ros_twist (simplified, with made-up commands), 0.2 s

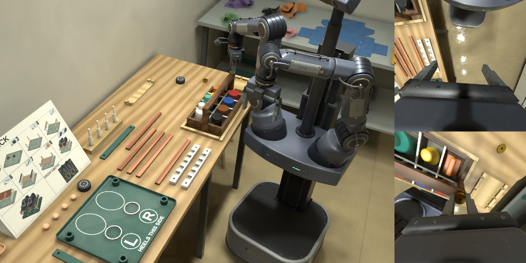R -57 -432 165, 0 0 -100, -74 -67 0, 25. L 370 -72 321, 0 0 -100, 0 100 0, 110. Base. Camera 1483 401 1175, -65 -43 -63, -58 81 5

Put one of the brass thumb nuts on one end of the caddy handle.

right_twist: {linear: {x: 0.000, y: 0.000, z: 0.000}, angular: {x: -0.01, y: 0.00, z: -2.07}}
right_gripper: {position: 0.000}
left_twist: {linear: {x: 0.000, y: 0.000, z: 0.000}, angular: {x: 0.00, y: 0.00, z: 0.00}}
left_gripper: {position: 0.110}
cmd_vel: {linear: {x: 0.000, y: 0.000}, angular: {z: 0.00}}
